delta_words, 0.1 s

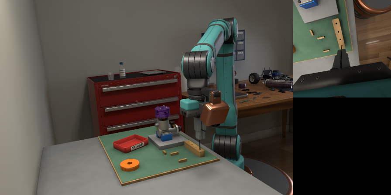R 150 290 749, 0 100 0, 94 0 34, 2. Camera 372, -2 20 98, 100 8 0

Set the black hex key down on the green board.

R down 1 open 22
